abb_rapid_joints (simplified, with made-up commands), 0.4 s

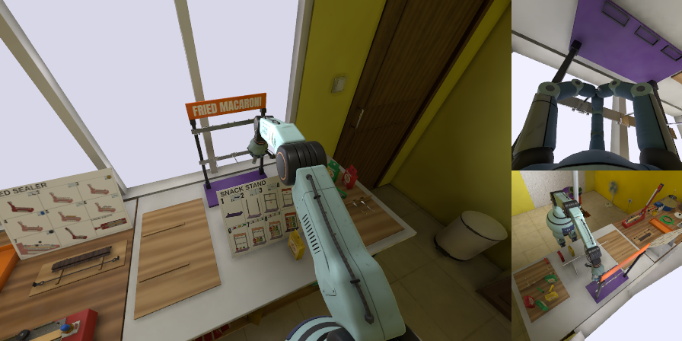R joints 8 61 43 6 52 -98, 772 -89 987, 36 2 -93, 4 100 4, 1, tips 0 -10 132, 7 4 132, -5 4 132. Torso joints 318. Base. Camera 47 180 1578, 70 -26 -66, -35 -94 0
MoveAbsJ [7.9,60.7,42.6,5.9,51.8,-98.1], v10, fine, tool0;
g_MoveTo 0.7;
Set_thumb [0.0,-10.1,132.0];
Set_index [7.1,4.3,132.3];
Set_middle [-5.1,4.3,131.6];
Set_torso [317.6];
Set_base [0.0,0.0,0.0];

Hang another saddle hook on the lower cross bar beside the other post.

g_MoveTo 7.9;
Set_thumb [0.0,-14.6,132.3];
Set_index [10.5,6.8,132.7];
Set_middle [-9.3,6.5,131.9];
Set_base [0.0,0.1,0.0];
